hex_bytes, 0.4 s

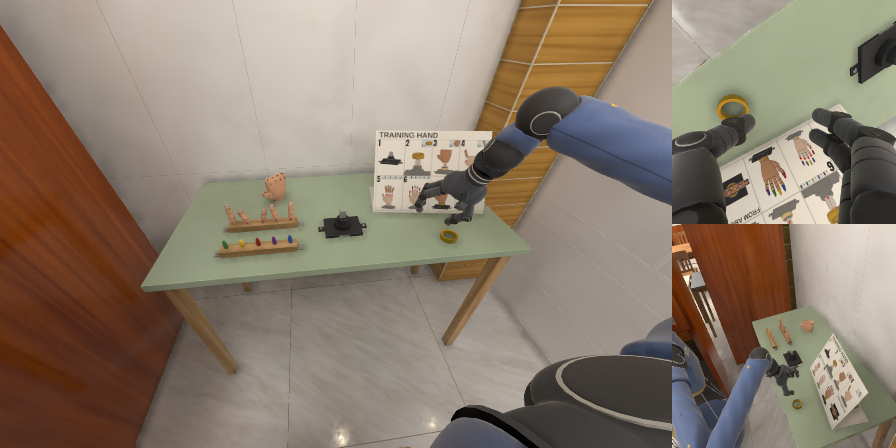R 310 449 602, -20 90 40, -85 -36 40, 74, tips 0 -50 177, 15 46 178, -15 46 178. Base. Head -18 39. Camera 560, 0 64 77, 100 0 0

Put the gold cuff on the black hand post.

6E74FF8CC9A65D44ED80D80079D80D800864807800864807800800800800800
